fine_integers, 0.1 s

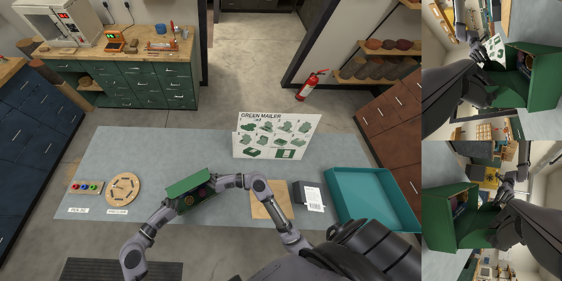R 362 -97 150, 82 34 -46, -28 94 19, 0, tips 15 38 123, 21 49 125, 5 50 124, -12 43 56, -28 40 51. L 363 98 151, 82 -34 -46, 28 94 -20, 0, tips 15 -43 121, 21 -55 124, 5 -54 124, -12 -43 55, -28 -40 51. Base. Camera 217 -29 838, 41 -21 -89, -46 -89 0
36211,-9730,14973,-1774,20677,3790,0,1465,3757,12261,2061,4944,12479,500,4967,12397,-1176,4270,5591,-2775,4021,5110,36279,9818,15057,1772,20635,-3807,0,1535,-4304,12110,2115,-5504,12448,500,-5422,12367,-1180,-4304,5541,-2777,-4026,5059,0,0,0

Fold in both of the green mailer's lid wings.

35055,-9625,13555,-1235,20407,4083,0,1911,6546,10966,1961,3044,11481,500,3648,11590,-1159,4219,5633,-2760,4056,5072,35051,9792,13744,1247,20418,-4086,0,1915,-6640,10932,2008,-3831,11641,500,-4334,11747,-1164,-4267,5581,-2747,-3993,5097,0,3,0
